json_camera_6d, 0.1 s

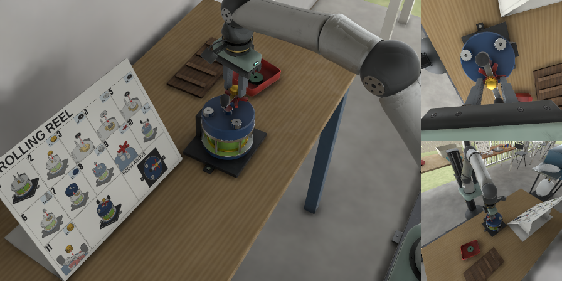R 59 -128 1308, 0 68 74, -74 -50 46, 33. Camera 1056, 1 -68 -74
{"arm": {"position": [0.059, -0.128, 1.308], "rotation": [-0.677, 0.541, -0.499, -0.736, -0.501, 0.455], "gripper": 0.033}}

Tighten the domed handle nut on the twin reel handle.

{"arm": {"position": [0.059, -0.128, 1.308], "rotation": [-0.234, 0.716, -0.658, -0.972, -0.176, 0.155], "gripper": 0.033}}
